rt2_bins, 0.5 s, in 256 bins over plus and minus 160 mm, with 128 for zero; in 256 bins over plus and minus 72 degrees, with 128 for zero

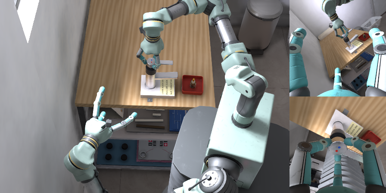R 427 -317 190, 1 0 -100, -96 -28 -1, 33, tips 0 -24 146, 21 13 146, -22 13 146. L 461 41 335, -11 -99 -7, -99 11 -2, 142, tips 0 82 147, 71 -41 147, -71 -41 147. Base. Camera 126 766 1535, 17 -55 -82, -95 -31 1

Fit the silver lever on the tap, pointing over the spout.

0 128 128 107 128 128 128 222 128 129 126 127 128 126 129 127 126 128 128 128 128 128 128 0 128 128 128 128 128 128 128 128 128 128 128 128
